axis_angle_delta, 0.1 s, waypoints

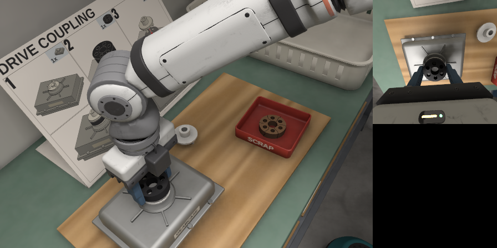R 533 327 949, 0 0 -100, 1 -100 0, 57. Camera 253 501 1442, 48 -47 -74, -77 -63 -9

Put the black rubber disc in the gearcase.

position: 0.0 0.0 -0.5; rotation: -0.04 -0.33 -0.94 0.3; gripper: 5.5
